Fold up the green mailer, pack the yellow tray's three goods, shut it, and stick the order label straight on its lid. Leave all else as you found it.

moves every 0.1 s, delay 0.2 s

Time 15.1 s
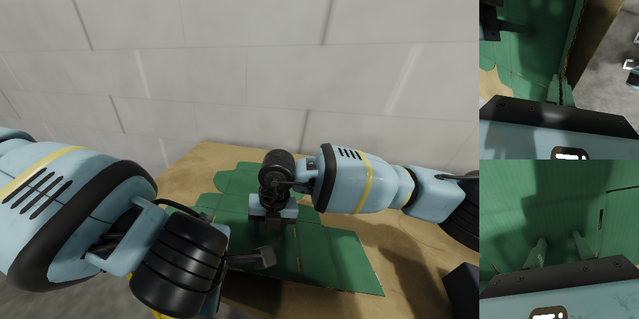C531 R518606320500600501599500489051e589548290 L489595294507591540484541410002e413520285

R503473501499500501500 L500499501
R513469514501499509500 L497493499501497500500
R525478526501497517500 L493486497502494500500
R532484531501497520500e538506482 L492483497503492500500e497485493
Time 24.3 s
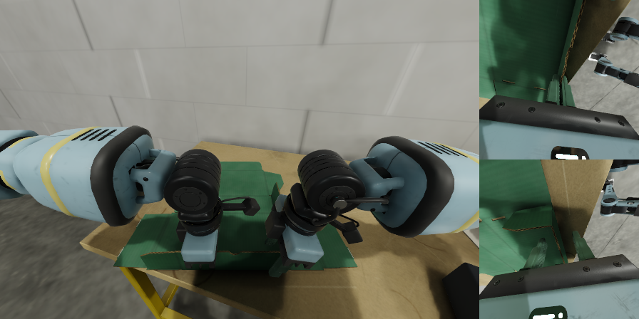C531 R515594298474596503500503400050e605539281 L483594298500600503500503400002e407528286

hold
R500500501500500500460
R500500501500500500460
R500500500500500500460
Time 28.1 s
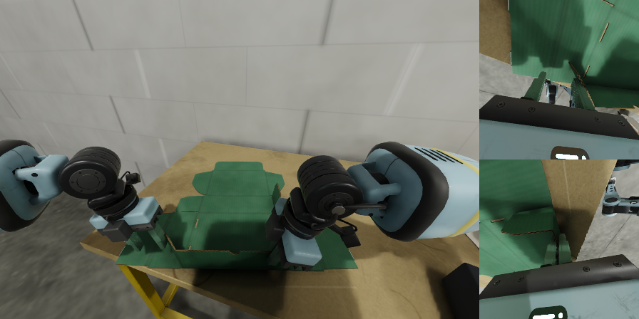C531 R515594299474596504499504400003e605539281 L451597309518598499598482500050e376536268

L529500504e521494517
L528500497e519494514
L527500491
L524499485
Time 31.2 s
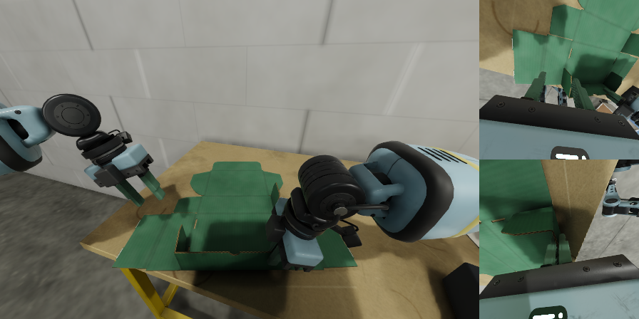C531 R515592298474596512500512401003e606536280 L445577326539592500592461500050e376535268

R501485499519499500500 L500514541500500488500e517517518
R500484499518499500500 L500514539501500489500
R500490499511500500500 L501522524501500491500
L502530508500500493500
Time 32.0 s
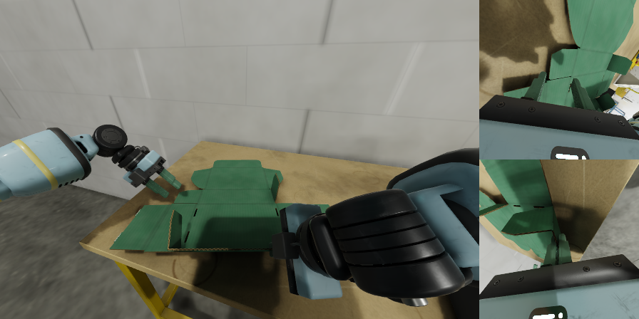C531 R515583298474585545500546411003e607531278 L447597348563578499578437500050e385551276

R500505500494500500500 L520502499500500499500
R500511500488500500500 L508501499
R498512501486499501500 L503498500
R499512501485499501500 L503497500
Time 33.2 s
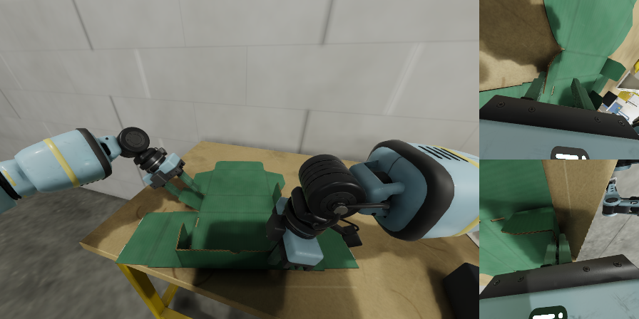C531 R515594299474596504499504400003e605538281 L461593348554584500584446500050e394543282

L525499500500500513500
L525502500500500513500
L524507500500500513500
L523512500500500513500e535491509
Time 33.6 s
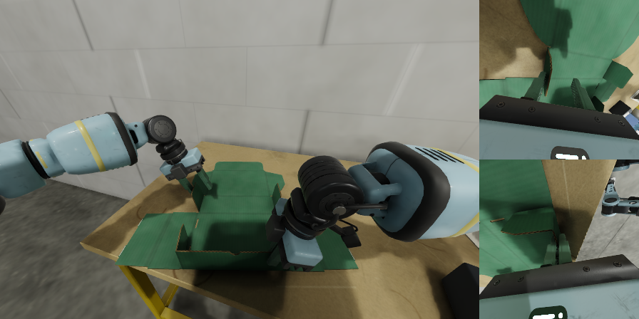C531 R515594299474596504499504400003e605539281 L473591348533594500594467500050e407537288

R500500497 L520517497500500513500
R500500493 L517519494500500513500
R500501491 L513522492501500511500
R500501491 L510523491501500509500
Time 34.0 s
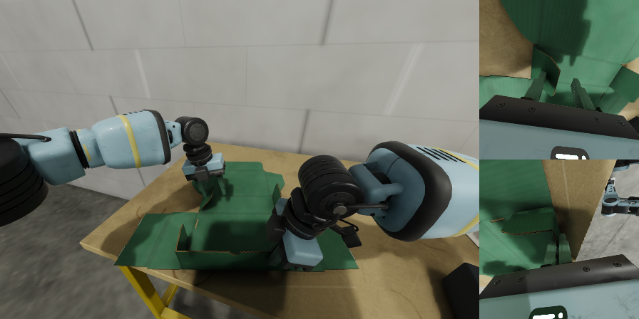C531 R515594297474596504499504400003e606538281 L482597347514599499599486500050e421535291

R500501491 L505516491500500505500
R499501491499499500500 L501504492
R499501490 L495489492500500495500
R499501490 L490479492500500490500
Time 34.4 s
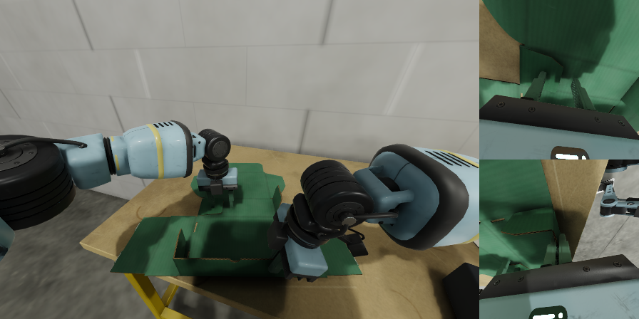C531 R515594294474596505499505400003e606538280 L484604343505600500600495500050e425536292

R500501491 L485477492500500488500
R500501491 L482480492499500488500e462495488
R500501491 L479483492498500488500e463498487
R500501492 L478487493496501490500e469502488
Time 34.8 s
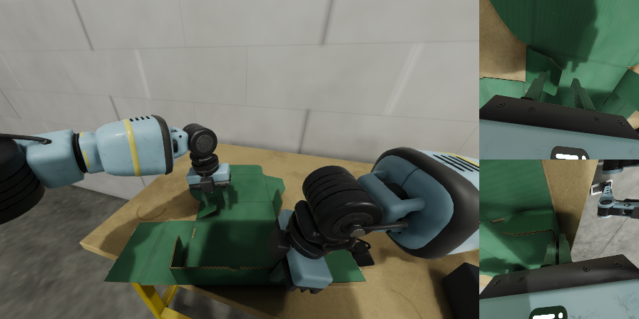C531 R516594290474596504500504400003e607538280 L479595339521598500598479500050e410534288

R499501492 L480496494489502499500
R500501492 L485502495482503508500
R501501492497500500500 L489506496479503513500
R500501493496500500500 L489507496479504514500
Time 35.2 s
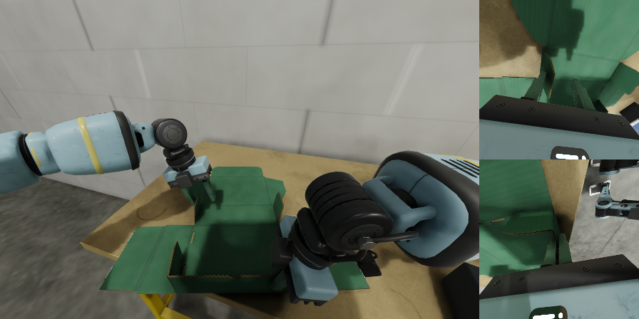C531 R515594287474597504500504400003e607538280 L471592337526596489597474501050e407535287

L490505499481504513500
R500501498498500501500 L491504502484503512500
L493503502487502509500
R500501500 L497502500493501505500
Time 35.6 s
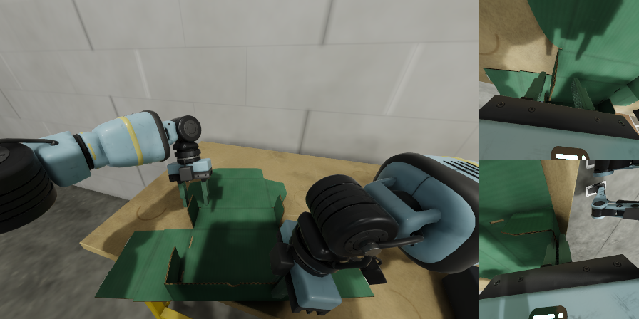C531 R515594285474597501500501400003e607538280 L466594336504590457600496500050e426540293

hold
hold
L500500501
hold
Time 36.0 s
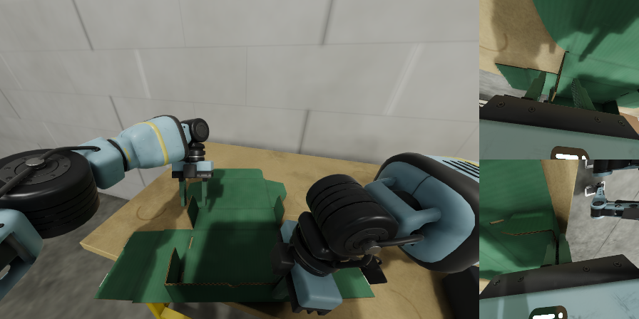C531 R516594285474597501500501400003e607538280 L465595336500587451600500500050e432542293

hold
L500500500500500500460
L500500500500500500460
L500500500500500500460
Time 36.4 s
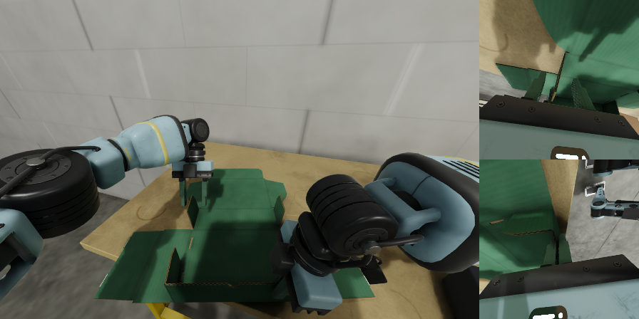C531 R515594285474597501500501400003e607538280 L465595336500587451600500500039e432542293

L500500500500500500469
hold
hold
L499500500502500500500
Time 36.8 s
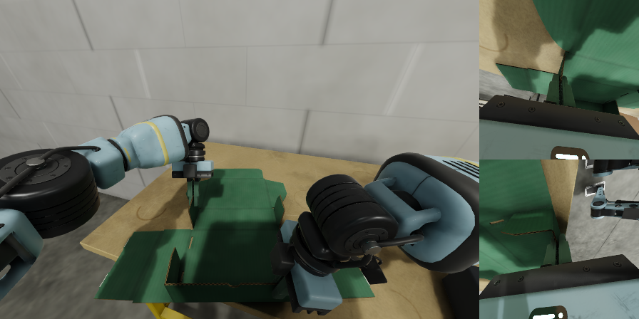C531 R515594285474597501500501400003e607538280 L465595336500587451600500500002e432542293

L499498497508500501500
L499495495514500501500e463476493
R500501502 L499494495517500500500
R500501507 L498494499519501500500
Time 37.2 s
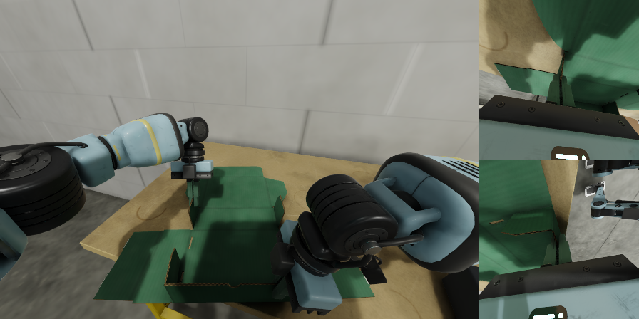C531 R515594285474597501500501400003e607538280 L465593335500592461600500500002e423536292

R500501513e499498500 L499494503522501501500
R500501516 L499494504524500501500
R500501516 L499495503525500501500
R500501515 L499496502525501500500
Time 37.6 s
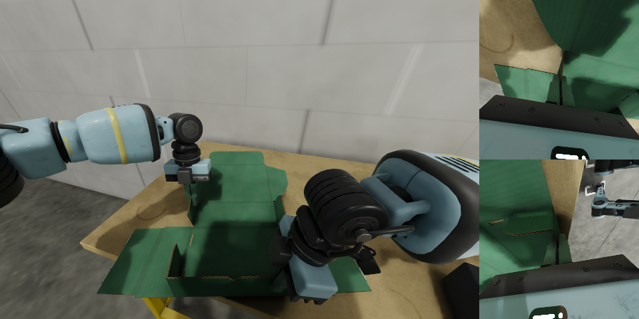C531 R515594289474596500500500400003e606538280 L465591335500599490600500500002e410528287

R500500516 L499498503525501500500
R500500516 L499499503524500500500e483486487
R500500516 L500501503524500501500
R500500516 L500502502524500501500
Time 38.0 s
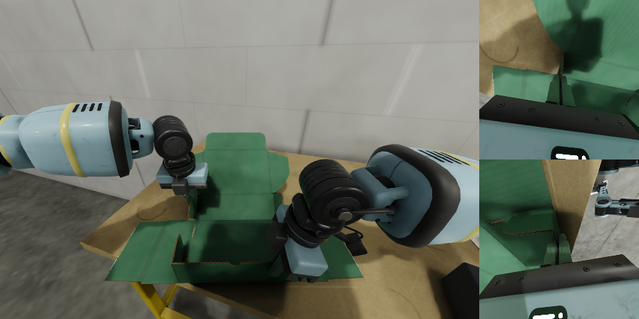C531 R515594296474597499500499400003e606539281 L465590336500595530600500500002e400522281

R500500515 L499504502523501500500
R500500515 L499506503523501500500
R500500514 L499507502523500501500
R500500509 L500509497523500501500
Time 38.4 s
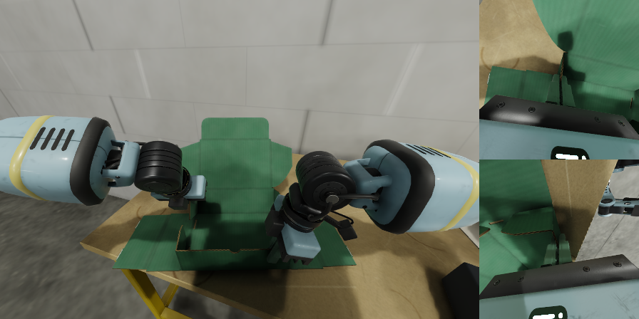C531 R515594302473596499501499400003e604540282 L465590336500579561600500500002e396521278

L499512493522500501500e501514506
L499517492520500501500
L500520494515500500500
L499518498506500500500
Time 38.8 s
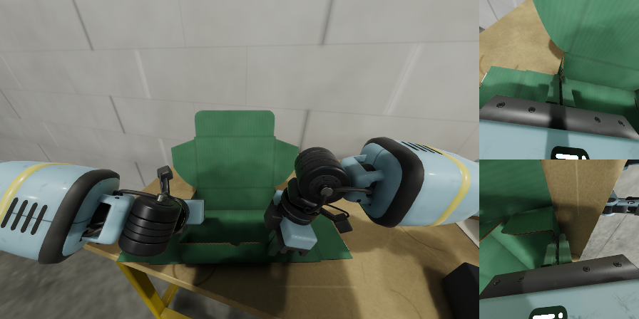C531 R515594304473596501500501400003e604540282 L465592333500553585600500500002e396526281

L499515501
hold
hold
R500501501499500500510
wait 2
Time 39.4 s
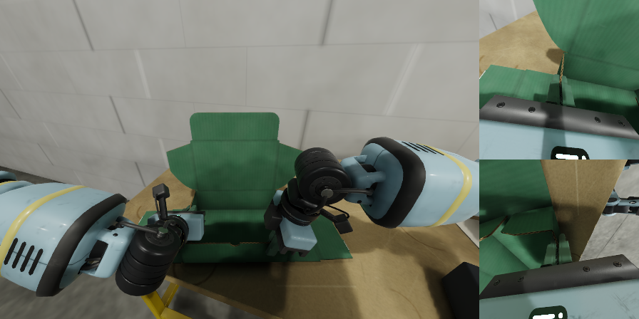C531 R515594304474596501500501400003e604540282 L465593332501549587600500499002e396530282

hold
R501494502
R504476502500499500500e503485496
R511464503502495501500
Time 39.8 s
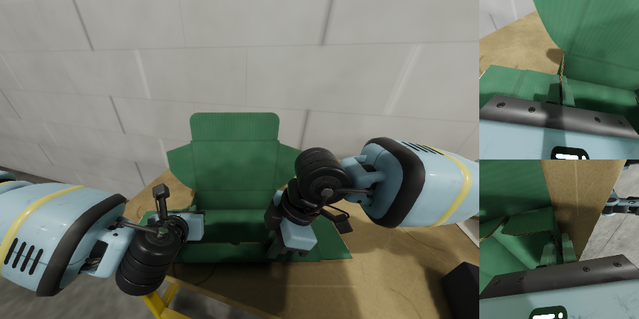C531 R516593304474596500500500400013e604540282 L465593332501549587600500499002e396530282

R522468507506485504500
R531481510510475507500
R536491512513469508500
R538496513515467509500
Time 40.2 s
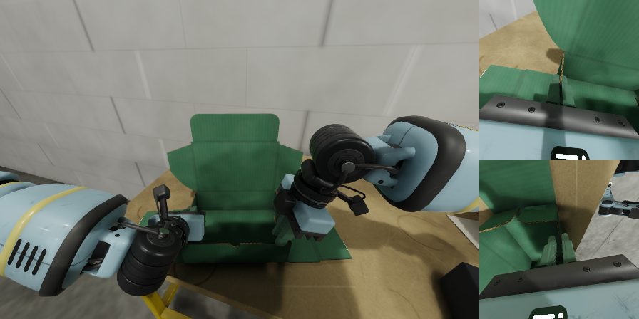C531 R524581306468595503521510403013e613537276 L465594332501549587600500499002e397530282

R538498513516466510500
R538499512516466510500e528515469
R538499512515467509500e522513473 L498514503497500497500
R538499511515468510500e519512474 L497514503497500495500
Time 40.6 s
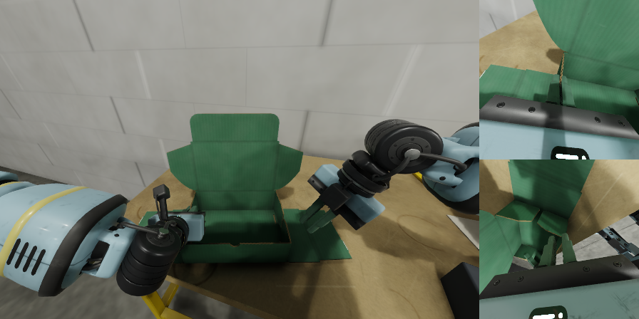C531 R541579310453588504561536429013e627545262 L465594332501549587600500499002e396530282

R539504509515472511500 L496514503497500494500
R541509507515477513500 L497514503497500494500
R542514505514482514500 L497514503497500494500
R540518503512485514500 L497514503497500494500
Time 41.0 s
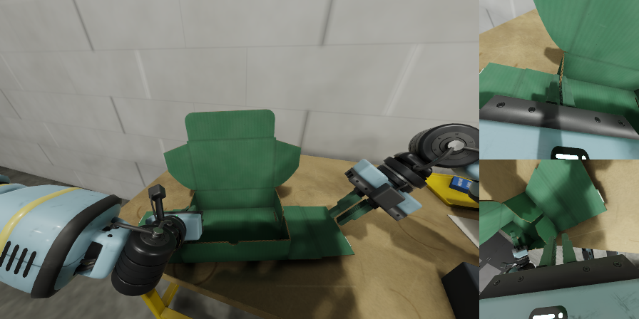C531 R557579313440580501574557465013e635551250 L464593332504549587600493499002e393532280

R534525503510488512500
R525532503508491509500
R512541502504495505500
R499542503
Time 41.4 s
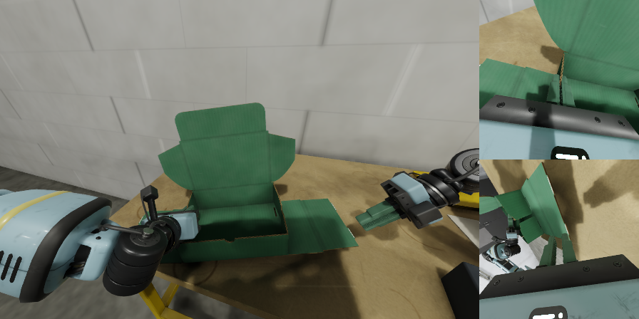C531 R574590314424565499565576492013e639556241 L463593332507549587599487500002e390533279

R481526508500500500500e495505511
R468508515
R466498523
R472496526 L500514503497500500500
